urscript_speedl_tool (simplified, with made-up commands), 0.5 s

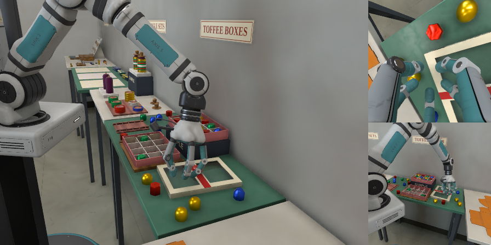R 6 400 678, -12 95 -28, 83 25 50, 42, tips 0 -29 147, 27 -8 146, 17 23 147, -17 23 147, -27 -9 147. Base. Camera 473, 1 34 94, 100 -3 0

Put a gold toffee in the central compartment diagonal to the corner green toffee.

speedl(in_tool([-0.114, 0.022, 0.041, 0.00, 0.00, 0.00]), a=5)
rq_move(188)
set_thumb([0.000, 0.000, 0.000])
set_index([0.000, 0.000, 0.000])
set_middle([0.000, 0.000, 0.000])
set_ring([0.000, 0.000, 0.000])
set_little([0.000, 0.000, 0.000])
set_base([0.000, 0.000, 0.000])
